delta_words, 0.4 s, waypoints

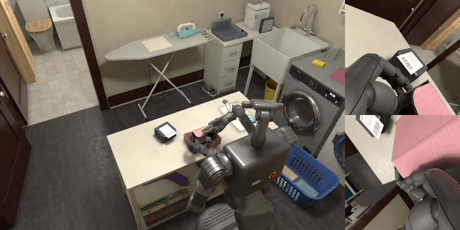R 188 1151 1116, -82 -14 -56, -30 93 20, 80, tips 15 -1 125, 24 94 125, 7 94 125, -10 40 66, -21 39 60. L 97 1285 1152, -8 27 96, 99 -9 11, 0, tips 15 -38 124, 24 -52 125, 6 -52 123, -10 -43 56, -22 -42 51. Base. Camera 2209, -2 68 73, 100 2 0

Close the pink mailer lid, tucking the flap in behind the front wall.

R right 7 down 16 near 6 cw 1t500499500i500500500m500500500r500500500l500501499 L right 1 down 3 away 1 tipaway 0t501484494i499504499m499509495r500500500l501501501 B500500500
